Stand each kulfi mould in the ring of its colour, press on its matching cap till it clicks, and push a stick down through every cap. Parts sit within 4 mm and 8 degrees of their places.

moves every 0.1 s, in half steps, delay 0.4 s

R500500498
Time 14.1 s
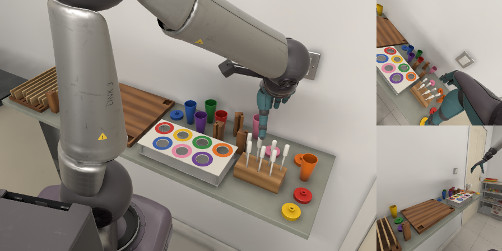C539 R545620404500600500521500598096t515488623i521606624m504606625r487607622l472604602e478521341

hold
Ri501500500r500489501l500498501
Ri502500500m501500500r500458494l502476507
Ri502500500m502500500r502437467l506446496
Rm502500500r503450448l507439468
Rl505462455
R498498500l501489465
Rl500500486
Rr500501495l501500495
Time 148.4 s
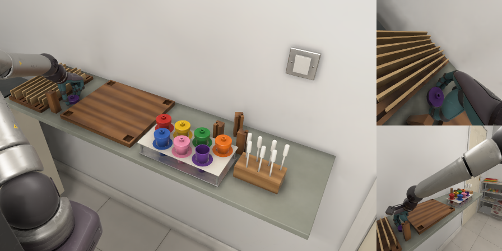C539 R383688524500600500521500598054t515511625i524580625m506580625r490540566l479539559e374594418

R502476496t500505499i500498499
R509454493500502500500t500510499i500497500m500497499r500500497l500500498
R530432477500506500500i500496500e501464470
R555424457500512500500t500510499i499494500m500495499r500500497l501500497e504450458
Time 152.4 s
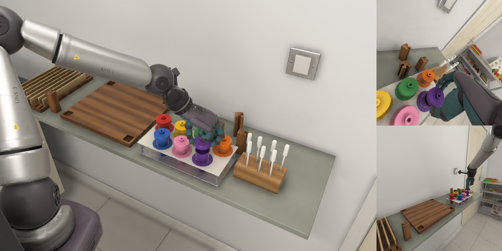C539 R511659428500600500600500496045t515515624i524575625m506574626r490543556l478542551e406569409

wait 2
R500512500498500500500
R500524502496500500500
R500534502
R500534500496500500500
R500530498
R500524498
R500516498
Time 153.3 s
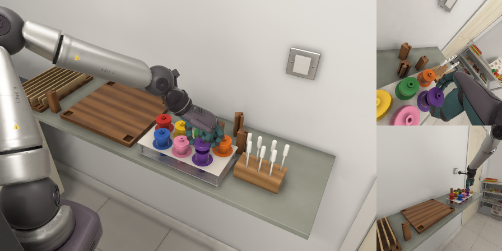C539 R511661429500600499600500496045t515515624i524575625m506574626r490543556l478542551e406570410

hold
hold
hold
R500500498t500505500i500498500m500498499
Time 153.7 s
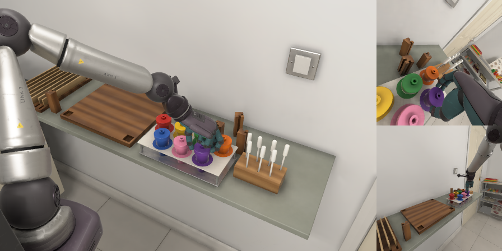C539 R511667429500600497600499496045t515515624i524575625m506575626r490543556l478542551e407573413

R500498498t500499500i500500501m500499500
Rt500498500i500502500m500502500
R500496498t500496500i500504500m500504500
R500484498t500490500i500512500m500513500r500499502l500499501
R504468498502500498500t500491500i500511500m500513500r500497503l501497503
R514458499503492494500t500495500m500508500r500498506l500499504
R526454501503484488500r500499504l500499503
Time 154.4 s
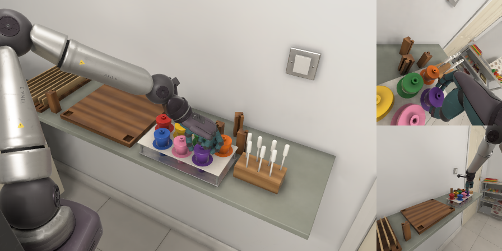C539 R511667429500600497600499496047t515513625i524576626m506575626r490543556l478542551e407573414

R536462502504478482500t500501500l501500506
R540472502504476480500r500500502
R536490504504480484500r500500502
R530502501503486488500r500500502l500500501
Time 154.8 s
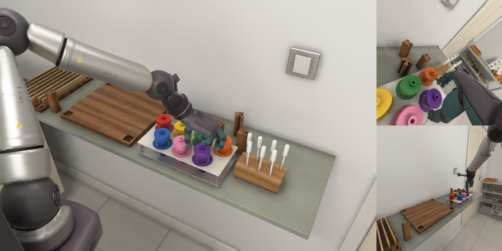C539 R512664429501600498600499496068t515505625i524587626m506588626r490541558l478540553e407571412

R520512500503492494500r500500502
R510516499r500500502
R504520498r500500502
R500524498
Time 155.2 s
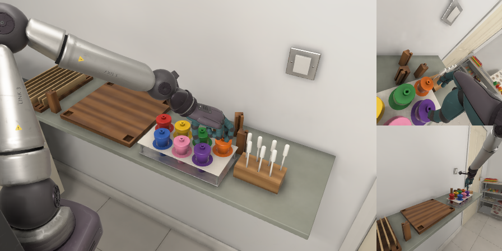C539 R518658430511599500599489509068t515505625i524588626m506588626r490540563l479539559e410567407

R498528496
R498536496
R498536496
R498532498
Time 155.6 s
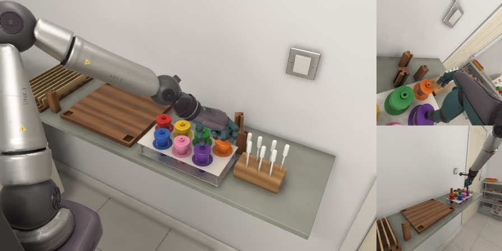C539 R521660430514599502598486513068t515505625i524588626m506588626r490540565l479539559e414566406

R498508498
R498484498
R498480498
R500480498t499500500
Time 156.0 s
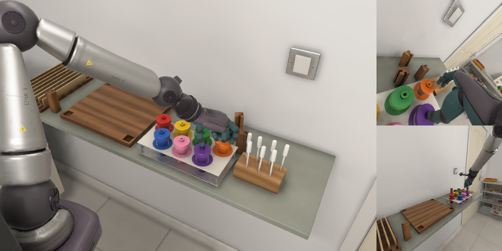C539 R521661430512599503598488513068t516505624i524588626m506588626r490540566l479539559e417566406

hold
hold
R500498498
hold
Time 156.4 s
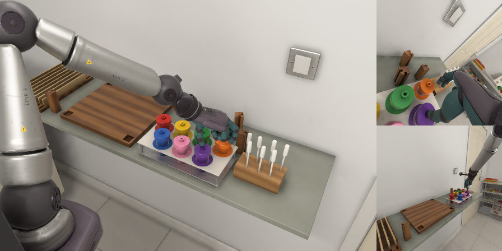C539 R521660430512599502598488513068t515505625i524588626m506588626r490540566l479539559e415566405

R500490498t500511500i500489500m500488500
R505474494t500512500
R521458486500498502500t500511500i500489500m500488500
R545450472500496504500t500510500i500488500m500488500
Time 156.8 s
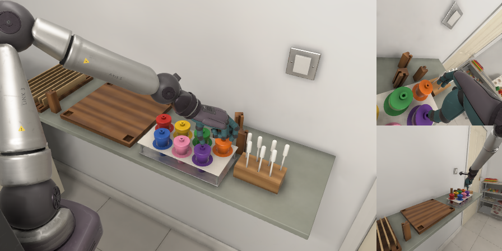C539 R521659430514599502598486513067t515506624i524588626m506588626r490540566l479539559e414566405

R573452457499496508500t500509500i500494500m500494500e564476462
R592460447499494510500t500508500i500493500m500494500e586480462
R602466440497492512500t500504500
R607470438497492512500t501502499i500496499m500497499
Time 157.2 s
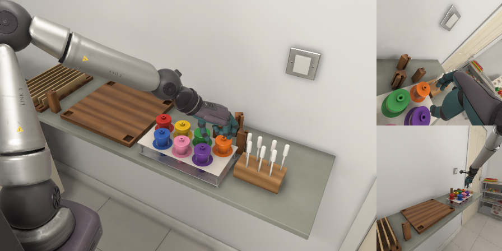C539 R523655429513599502598487513043t515518625i524576626m506575626r490540566l479539559e413565404

R605472438499492512500t500501500i500499500
R600474440499492510500
R584486448499494508500
R560504462
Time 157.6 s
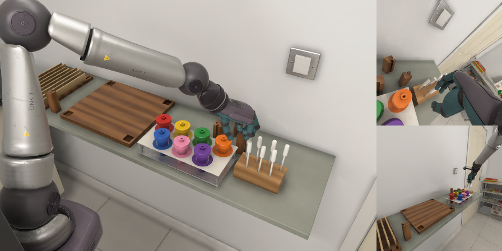C539 R537648421507600501598493517027t515526625i524567626m506567626r490540566l479539559e426562398

R534514477
R513514489
hold
hold
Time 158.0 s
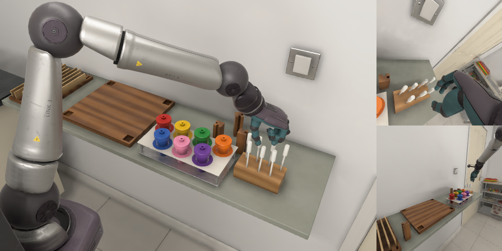C539 R553645412501600500598499521025t515527625i524567626m506566625r490540566l479539559e442563394

hold
R498498498
hold
hold
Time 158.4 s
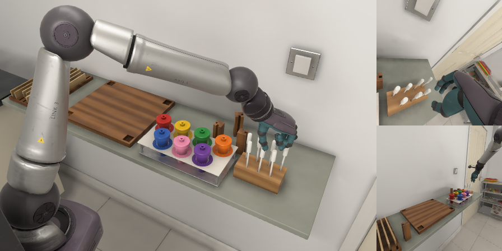C539 R556647410501600500598499521025t515527625i524567626m506566625r490540566l479539559e447564394

hold
hold
R496498498
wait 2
R498498498
hold
R500498498
R502494502500494500500
R505492507500488502500
R509498511500476502500
R511508513502468502500
R513516513502460500500
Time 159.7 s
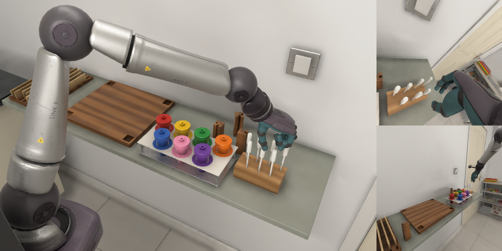C539 R556647410501600500598499521025t515527625i524567626m506566625r490540566l479539559e447564393

R511520513502460500500
R509520511502466500500
R505520509502474500500
R504514504
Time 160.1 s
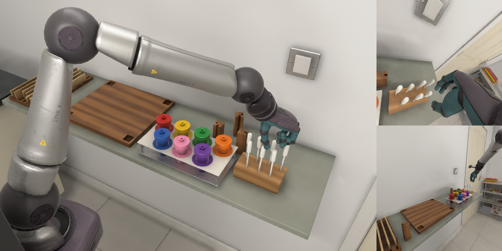C539 R557647412500600500594500535025t515527625i524567626m506566625r490540566l479539559e450564391

hold
hold
hold
hold
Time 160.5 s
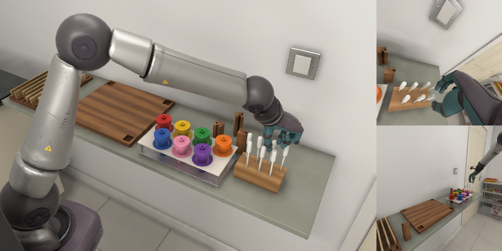C539 R559651414499600500586500552025t515527625i524567626m506566625r490540566l479539559e456565386

R496514498498500498500t500506500i500493500m500496501
R496528498
R496534500i500493499m500495500
R498528498t500505500i500493500m500494500
R498518498t500505500i500494500m500494500
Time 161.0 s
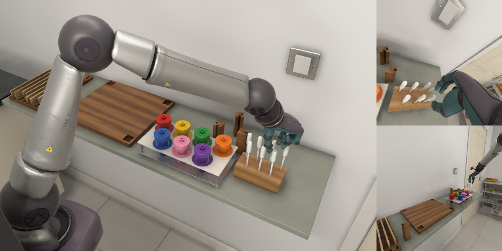C539 R559652414499600500585500553025t515527625i524567626m506566625r490540566l479539559e458565385

R498508498t500505500i500494500m500495500
Ri500494500m500494500
Rt500504499i499497499m500498499
Rr500500498l500500499
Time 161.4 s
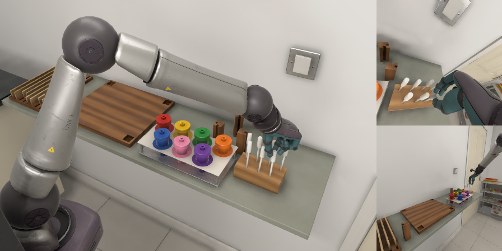C539 R559657414500600500585500553009t515534625i524557626m506559626r490540566l479539559e459566386

R498498500i499500499l500500498
R498480500r500500498
R498456500
R498432498
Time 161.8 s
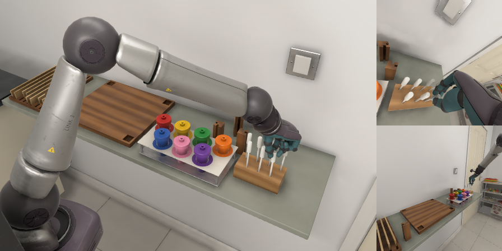C539 R559657414500600500585500553005t515535625i524553626m506556626r490540566l479539559e459566385

R498414498
R498396498e468484499
R496380500500498500500e466484497
R487370505
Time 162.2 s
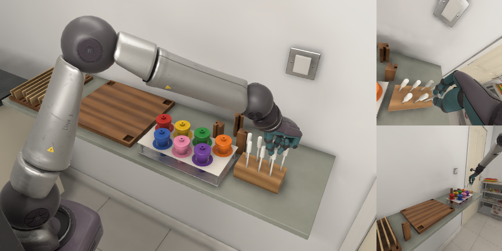C539 R559654415500600500585500553005t515536625i524555626m506557626r490540564l478539557e458566385

R473372511500494500500
R447392529502492500500
R421420544502490500500r500501499l501500499
R400456558502488500500
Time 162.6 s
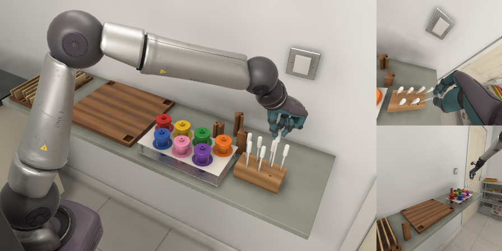C539 R559636415500600500584500554005t515536625i524555626m506557626r490540563l478539557e453563385

R389486565500486500500
R385504569500486502500
R385514569500484502500
R385516569502484500500
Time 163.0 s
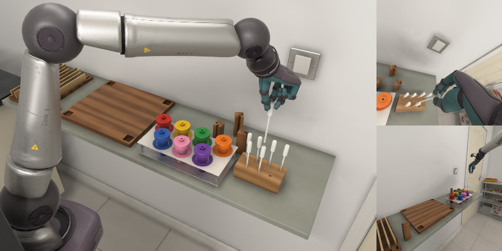C539 R550620420501600500582499557005t515536625i524555626m506557626r490541563l479539557e445559382

R383516569502484500500
R382516571502484500500
R382514571502484500500
R385516569502484500500
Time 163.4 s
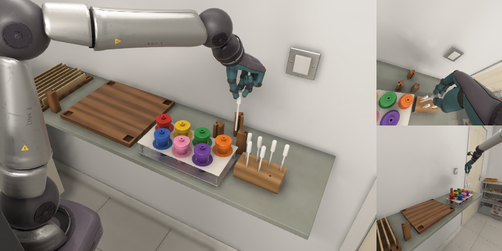C539 R534620430500600500578500563005t515536625i524555626m506557626r490541563l479539556e433555377

R385516569502484502500
R385516569502484502500
R385516569500486502500
R387516567500488500500
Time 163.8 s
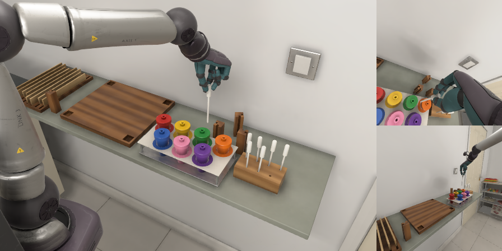C539 R512623444500600502571499571005t515536625i524555626m506557626r490541563l479539556e426553371

R395516564500490500500
R419524548
R447530531502496500500
R473526513
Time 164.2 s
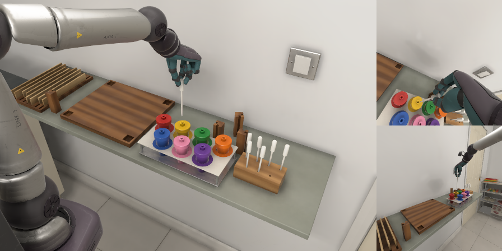C539 R493626456500600502565499576005t515536625i524555626m506557626r490541563l479539556e422552367

hold
R498504500
hold
hold
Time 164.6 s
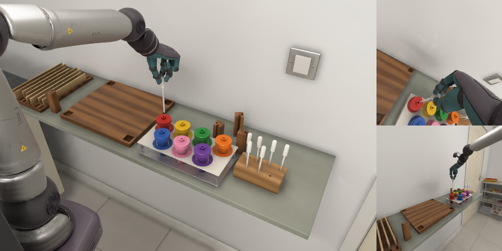C539 R480630464500600502562499579005t515536625i524555626m506557626r490541563l479539556e421552367

hold
hold
hold
R502500498
hold
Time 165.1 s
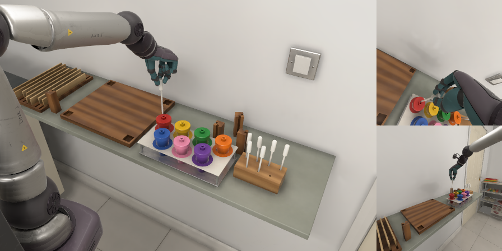C539 R479631464500600502561498579005t515536625i524555626m506557626r490541563l479539556e421552368

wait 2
R502502500494500499500
R504506502490500501500
R504508502
R504508502494500499500
R502508498
R500510498
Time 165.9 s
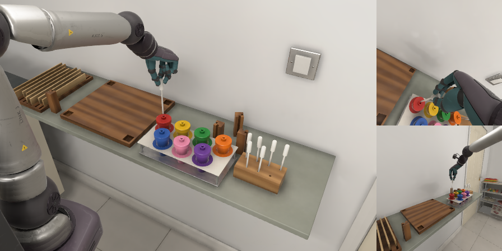C539 R479631464500600502561498579005t515536625i524555626m506557626r490541563l479539556e421552368

R500512498
R500514498
R500512498
hold
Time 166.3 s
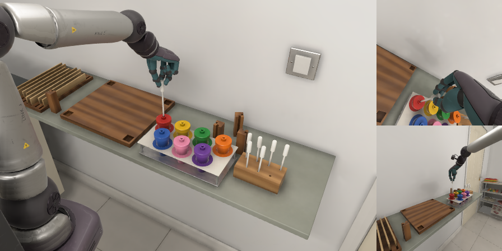C539 R480633465500600497561502579005t515536625i524555626m506557626r490541563l479539556e421553371

hold
hold
hold
R500514496
